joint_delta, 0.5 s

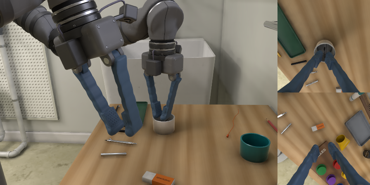R joints 47 49 -43 117 100 -126 38, 532 -281 153, 30 -2 -95, 78 -57 26, 25. L joints 49 -18 -20 57 132 140 26, 603 -35 53, -3 -2 -100, 78 -62 -1, 8. Camera 582 -636 338, -6 94 -35, 100 4 -5

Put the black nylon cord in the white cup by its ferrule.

L524511460531481596465501
